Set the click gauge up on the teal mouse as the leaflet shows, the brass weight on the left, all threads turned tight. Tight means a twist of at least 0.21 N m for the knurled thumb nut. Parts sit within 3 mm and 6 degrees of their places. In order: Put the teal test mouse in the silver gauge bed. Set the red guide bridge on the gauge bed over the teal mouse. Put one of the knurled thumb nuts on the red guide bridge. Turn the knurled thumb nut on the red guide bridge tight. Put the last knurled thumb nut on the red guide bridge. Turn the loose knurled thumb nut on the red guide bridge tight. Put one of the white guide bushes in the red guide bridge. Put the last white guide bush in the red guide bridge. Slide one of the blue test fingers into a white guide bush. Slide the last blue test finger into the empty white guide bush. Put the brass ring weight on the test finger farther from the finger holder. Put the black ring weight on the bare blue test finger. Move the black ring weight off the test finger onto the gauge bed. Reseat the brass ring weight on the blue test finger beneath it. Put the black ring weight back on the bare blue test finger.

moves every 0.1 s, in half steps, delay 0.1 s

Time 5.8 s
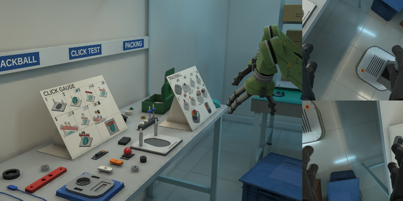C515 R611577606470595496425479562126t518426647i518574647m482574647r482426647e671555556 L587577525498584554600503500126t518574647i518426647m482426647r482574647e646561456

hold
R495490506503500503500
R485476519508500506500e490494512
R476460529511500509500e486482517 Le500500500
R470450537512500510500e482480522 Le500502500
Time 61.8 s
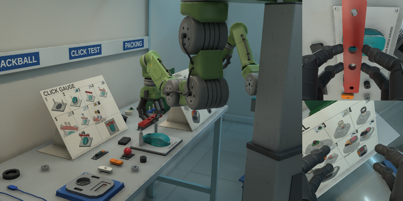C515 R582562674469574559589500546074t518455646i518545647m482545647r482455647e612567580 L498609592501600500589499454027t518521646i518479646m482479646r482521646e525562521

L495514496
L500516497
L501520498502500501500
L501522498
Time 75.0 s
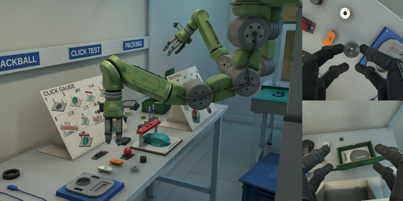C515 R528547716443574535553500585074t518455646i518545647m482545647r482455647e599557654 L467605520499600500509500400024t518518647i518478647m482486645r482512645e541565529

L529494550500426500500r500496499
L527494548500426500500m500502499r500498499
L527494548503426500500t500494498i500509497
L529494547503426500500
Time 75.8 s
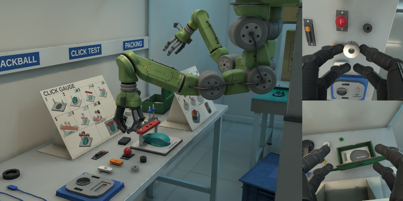C515 R528547716443574535553500585074t518455646i518545647m482545647r482455647e599557655 L479603542500600499593500464023t518517647i518479647m482490644r482509644e554559537

L527492548503426500500e514506511
Re499500502 L527494548501426498500e511510512
L527494548501426498500e512504510
L529494550500426500500e515498510
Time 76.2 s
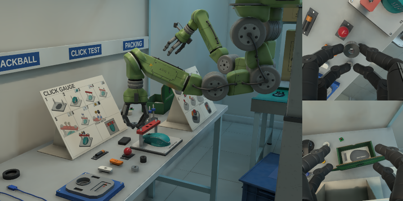C515 R528547716443574535553500585074t518455646i518545647m482545647r482455647e599557655 L485602552500600499598500519023t518517647i518479647m482490644r482509644e558561539

L532494552500426500500e515500510
Re499498502 L532492555502424501500e511506512
L534494556503424500500e512502510
L532500555501428498500e512496510
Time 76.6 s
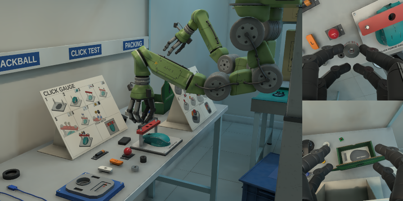C515 R528547716443574535553500585074t518455646i518545647m482545647r482455647e599556654 L491601564500600499574501568023t518517647i518479647m482490644r482509644e561561541

L531508551501432498500e511498509
L519522534500450500500e509508505
L510532513500472500500
L504522501
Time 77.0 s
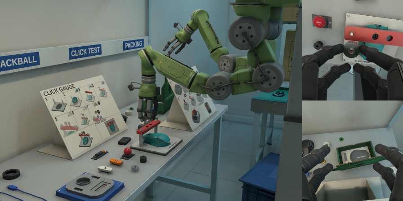C515 R528547716443574535553500585074t518455646i518545647m482545647r482455647e599556654 L497604575500600499533501594023t518517647i518479647m482490644r482509644e564562543

L501506498
L500500497502500501500
hold
hold
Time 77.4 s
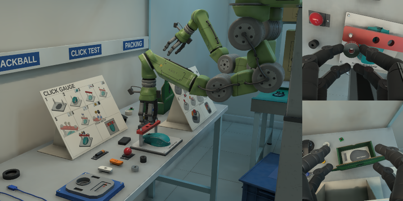C515 R528547716443574535553500585074t518455646i518545647m482545647r482455647e599556654 L497606575500600499530500595023t518517647i518479647m482490644r482509644e564563543

hold
hold
hold
L503500497
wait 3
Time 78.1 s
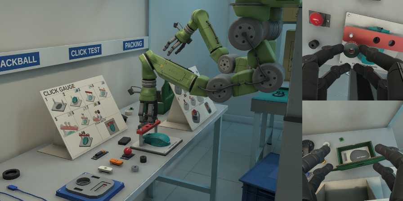C515 R528547716443574535553500585074t518455646i518545647m482545647r482455647e599556654 L497606574500600500530500595023t518517647i518479647m482490644r482509644e565563543

L489506501
L479514503
L482514503
L490514500
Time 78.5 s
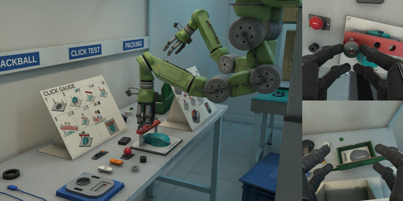C515 R528547716443574535553500585074t518455646i518545647m482545647r482455647e599556654 L494608575500600500530500595023t518517647i518479647m482490644r482509644e563564543

L497512497
L501510498
L503512500
L501512498
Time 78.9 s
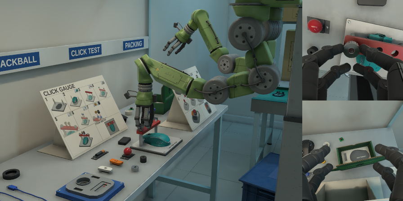C515 R528547716443574535553500585074t518455646i518545647m482545647r482455647e599556654 L493612575500600500530500595023t518517647i518479647m482490644r482509644e562565544

hold
L501502498
hold
hold
L499500492500546500500
